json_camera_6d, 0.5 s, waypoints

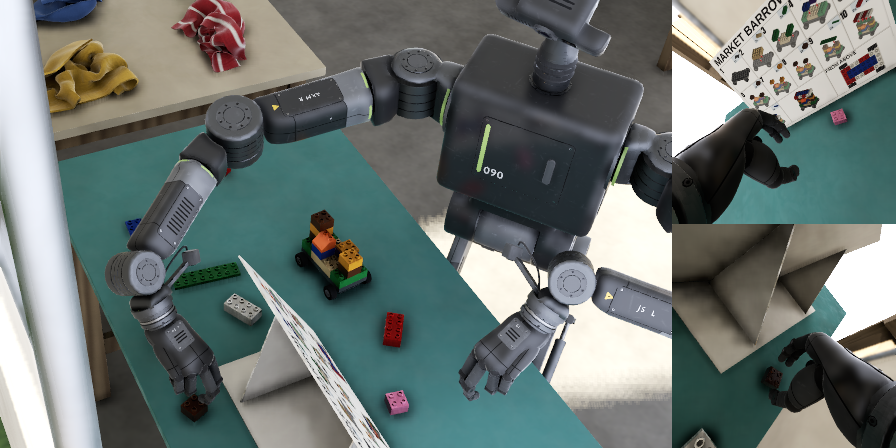R -233 258 1556, -9 72 69, 77 49 -40, 45, tips 15 17 124, 24 77 125, 7 77 125, -10 40 66, -22 39 59. L 235 245 1497, -8 72 69, 82 -35 45, 45, tips 15 -17 124, 24 -77 126, 6 -76 126, -10 -40 66, -22 -40 59. Base. Camera 1341, 8 -72 -69
{"right": {"position": [-0.233, 0.258, 1.556], "rotation": [0.626, -0.499, 0.598, 0.774, 0.486, -0.405], "gripper": 0.045, "thumb": [0.015, 0.017, 0.124], "index": [0.024, 0.077, 0.125], "middle": [0.007, 0.077, 0.125], "ring": [-0.010, 0.040, 0.066], "little": [-0.022, 0.039, 0.059]}, "left": {"position": [0.235, 0.245, 1.497], "rotation": [-0.566, -0.604, 0.560, 0.820, -0.348, 0.454], "gripper": 0.045, "thumb": [0.015, -0.017, 0.124], "index": [0.024, -0.077, 0.126], "middle": [0.006, -0.076, 0.126], "ring": [-0.010, -0.040, 0.066], "little": [-0.022, -0.040, 0.059]}, "base": [0.000, 0.000, 0.000]}

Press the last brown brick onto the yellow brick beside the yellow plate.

{"right": {"position": [-0.235, 0.255, 1.558], "rotation": [0.627, -0.497, 0.600, 0.774, 0.483, -0.408], "gripper": 0.045, "thumb": [0.015, 0.017, 0.124], "index": [0.024, 0.077, 0.125], "middle": [0.007, 0.077, 0.125], "ring": [-0.010, 0.041, 0.066], "little": [-0.021, 0.040, 0.059]}, "left": {"position": [0.233, 0.241, 1.499], "rotation": [-0.567, -0.601, 0.564, 0.820, -0.347, 0.455], "gripper": 0.045, "thumb": [0.015, -0.017, 0.125], "index": [0.024, -0.077, 0.126], "middle": [0.006, -0.077, 0.126], "ring": [-0.010, -0.040, 0.065], "little": [-0.021, -0.039, 0.059]}, "base": [0.009, 0.009, 0.000]}
